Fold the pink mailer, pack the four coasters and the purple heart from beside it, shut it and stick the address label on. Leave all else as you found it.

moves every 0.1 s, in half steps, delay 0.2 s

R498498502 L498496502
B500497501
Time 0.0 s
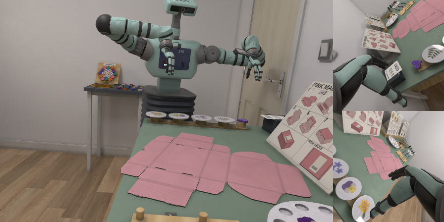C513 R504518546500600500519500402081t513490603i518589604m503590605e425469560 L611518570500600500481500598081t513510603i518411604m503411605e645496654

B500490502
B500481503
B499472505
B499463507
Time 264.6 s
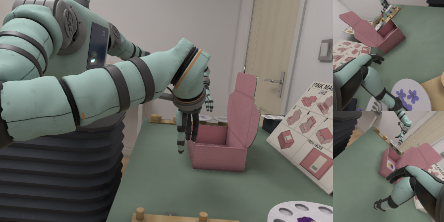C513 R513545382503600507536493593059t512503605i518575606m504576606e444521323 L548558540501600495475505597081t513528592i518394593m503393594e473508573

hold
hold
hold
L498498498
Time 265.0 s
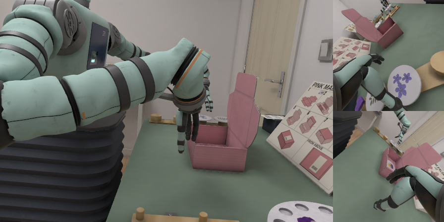C513 R513545382503600507535493593059t512503605i518575606m504576606e444521323 L548558543501600496475504597081t513528592i518394593m503393594e473508572

hold
L498498498
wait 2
L498532498t500497502i500502502m500503502
L496564498i500501500m500501500
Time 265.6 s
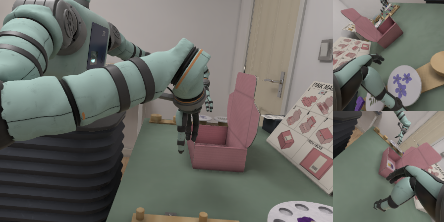C513 R513545382503600507535493593059t512503605i518575606m504576606e444521323 L548559542501600496475504597081t513528592i518394593m503393594e473508572

L498556500t500494504i499504502m500503501
L498532500t500497503i500504503m500503503
L498512498t500498501i500502502m500501501
L498502498t500495502i500504502m500502501
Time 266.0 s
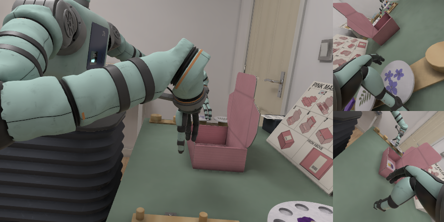C513 R513545382503600507536493593059t512503605i518575606m504576606e444521323 L548570542500600496475504597081t513524595i518396594m503395595e473514570

Lt500497501i500503501
Li500502501
hold
hold
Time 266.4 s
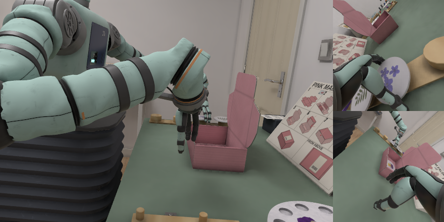C513 R513545382503600507535493593059t512503605i518575606m504576606e444521323 L548571542501600496475504597081t513521596i518400597m503397596e473514569

hold
hold
hold
hold
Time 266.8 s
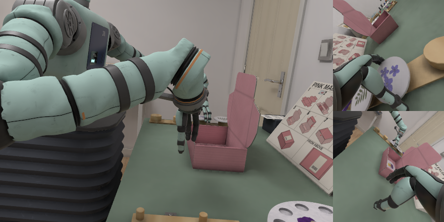C513 R513545382503600507535493593059t512503605i518575606m504576606e444521323 L548571542501600497475504597081t513521597i518400597m503398596e473514569

hold
hold
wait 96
L498496500
hold
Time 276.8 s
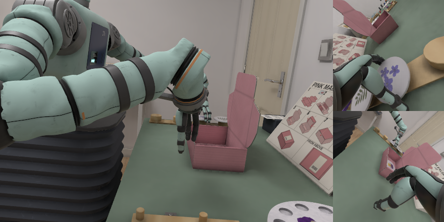C513 R513545382503600507535493593059t512503605i518575606m504576606e444521323 L548571542501600497475504597081t513521597i518400597m503398596e473514569

Lm500501501
hold
L498496498t500502499i500498499m500499499
L498492498t500506496i500494496m500495497
L498486500t500508495i500493495m500494496
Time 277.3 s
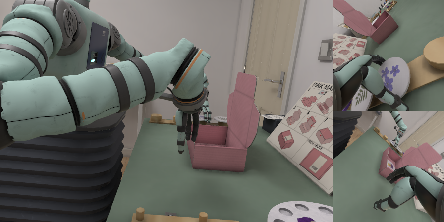C513 R513545382503600507535493593059t512503605i518575606m504576606e444521323 L548570542501600496475504597081t513522596i518399597m503398597e473514570

L498482500t500506496
L498480498
L498480496
hold
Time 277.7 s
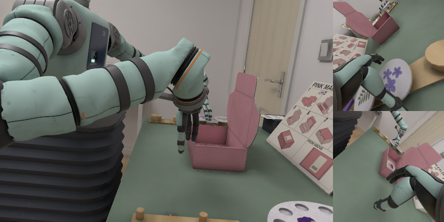C513 R513545382503600507535493593059t512503605i518575606m504576606e444521323 L548567542501600496475504597081t513528592i518393592m503392593e473513570

hold
hold
Lt500496503i500502502m500503503
L498496498t500495504i500504503m500505504
hold
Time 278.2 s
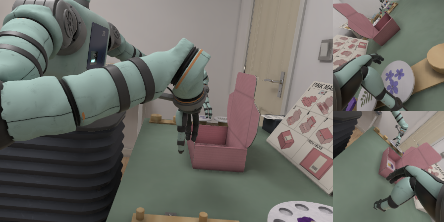C513 R513545382503600507535493593059t512503605i518575606m504576606e444521323 L548566542501600496475504597081t513528592i518393592m503393594e473512571

Li500504503m500504503
hold
Li500500501m501500500
Lt500495502i500504502m500504501
Lt499500500i500501501m500501500
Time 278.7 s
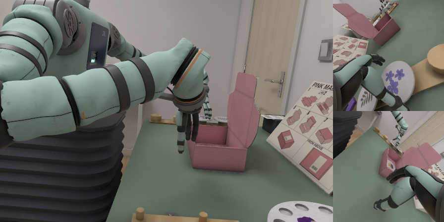C513 R513545382503600507535493593059t512503605i518575606m504576606e444521323 L548566542501600496475504597081t513523596i518398596m504398598e473512571

L500500498t500495502i500506502m500503501
L500506498t500502499i500499500m500498500
L498510500
L496512500i500497499
L498512498
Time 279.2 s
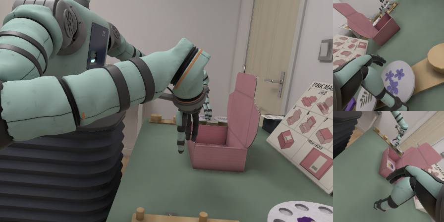C513 R513545382503600507535493593059t512503605i518575606m504576606e444521323 L548568541501600496475504597081t513521597i518400597m504399598e473513570

L498510498
L498504500
L498500500
hold
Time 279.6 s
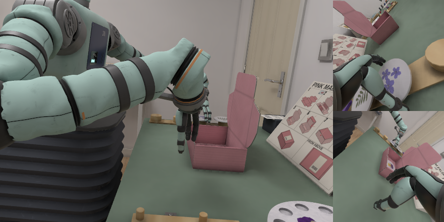C513 R513545382503600507535493593059t512503605i518575606m504576606e444521323 L548571541501600496475504597081t513522596i518399597m504398598e473515569

hold
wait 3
L498494500
hold
hold
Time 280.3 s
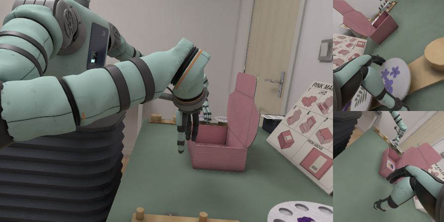C513 R513545382503600507535493593059t512503605i518575606m504576606e444521323 L548571541501600496475504597081t513522596i518399597m504398598e473515569

Lt500499501i500502501m500502501
Lt500495503i500505503m500506503
hold
Li500504503m500505503
Li500504503m500504503
Lt500503499i500499500m500504503
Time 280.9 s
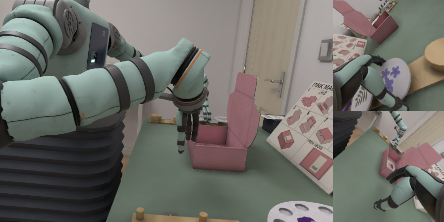C513 R513545382503600507535493593059t512503605i518575606m504576606e444521323 L548571541501600496475504597081t513519599i518403600m504404601e473515569

Lt500504498m500505503
Lt500503498m500505502
Lm500506501
Lm500505501
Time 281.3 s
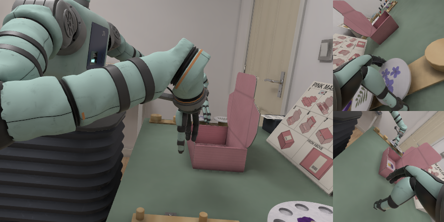C513 R513545382503600507536493593059t512503605i518575606m504576606e444521323 L548571541501600496475504597081t513521598i518402600m504408604e473515569

Lt500495502i500507503m500501500
Lt500488505i500512504m500503500
Lt500481507i500516505m500506501
Lm500508501
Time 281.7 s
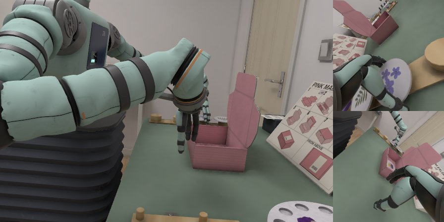C513 R513545382503600507535493593059t512503605i518575606m504576606e444521323 L548571541501600496475504597081t513520598i518405601m504411605e473515569

Lt500483505i499513504m500510501
hold
L498498500t500485504i499514504
Lt499486504
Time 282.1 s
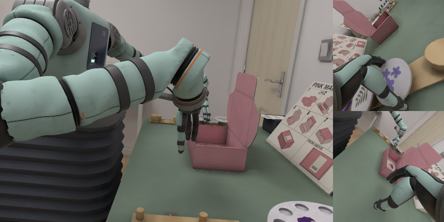C513 R513545382503600507535493593059t512503605i518575606m504576606e444521323 L548570541501600496475504597081t513516600i518407602m503411605e473514569

hold
hold
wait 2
L498490500t498486503
L498476498
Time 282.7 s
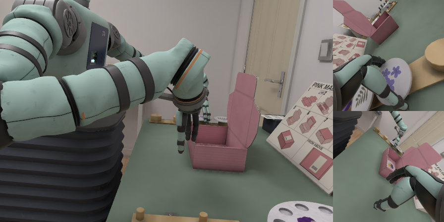C513 R513545382503600507535493593059t512503605i518575606m504576606e444521323 L548570541501600497475503597081t514516601i518406601m503411605e474514569

L497442494
L494412485t497488503i500516505m501512502
L489422451
L483448419
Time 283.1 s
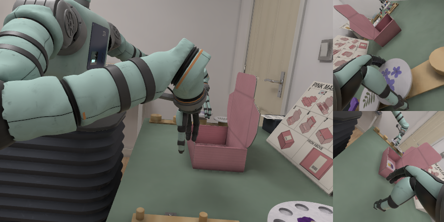C513 R513545382503600507535493593059t512503605i518575606m504576606e444521323 L548559540501600497475503597081t513515601i518406601m503410605e472509572

L482470403500500500500
L483484397
L485490395
L487492395
